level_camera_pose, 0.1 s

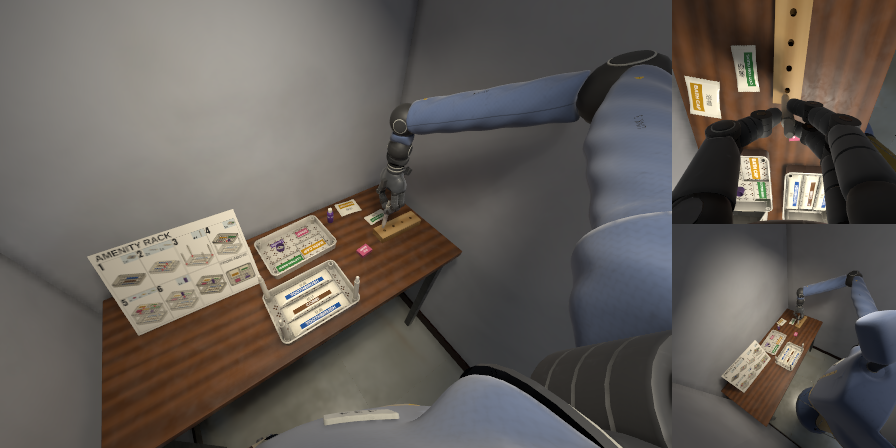R 202 689 738, 0 100 3, 51 3 -86, 4, tips 0 -14 176, 15 13 178, -15 13 178. Base. Head -15 47. Camera 865, 0 73 68, 100 0 0
R550672435500600503551503414004t500500500i500500500m500500500 B500500500 E500500

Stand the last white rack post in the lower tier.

R541667427498599514551513415000t500505498i500495499m500497499 E501500
